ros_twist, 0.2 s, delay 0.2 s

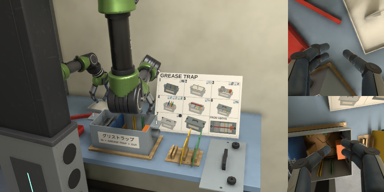R 435 -108 175, 13 -9 -99, 8 -99 10, 22, tips 0 -20 146, 12 19 146, -12 19 147. L 553 212 133, -4 14 -99, 82 -56 -11, 28, tips 0 23 146, 12 -22 147, -12 -22 147. Base. Camera -701 -666 831, 82 40 -42, 41 -91 -6

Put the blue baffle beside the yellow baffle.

right_twist: {linear: {x: -0.044, y: 0.181, z: -0.060}, angular: {x: -0.04, y: -0.04, z: 0.00}}
right_gripper: {position: 0.022}
right_thumb: {thumb_x: 0.000, thumb_y: 0.000, thumb_z: 0.000}
right_index: {index_x: 0.000, index_y: 0.000, index_z: 0.000}
right_middle: {middle_x: 0.000, middle_y: 0.000, middle_z: 0.000}
left_twist: {linear: {x: 0.000, y: 0.000, z: 0.000}, angular: {x: 0.00, y: 0.00, z: 0.00}}
left_gripper: {position: 0.029}
left_thumb: {thumb_x: 0.000, thumb_y: 0.000, thumb_z: 0.000}
left_index: {index_x: 0.000, index_y: 0.000, index_z: 0.000}
left_middle: {middle_x: 0.000, middle_y: 0.000, middle_z: 0.000}
cmd_vel: {linear: {x: 0.000, y: 0.000}, angular: {z: 0.00}}
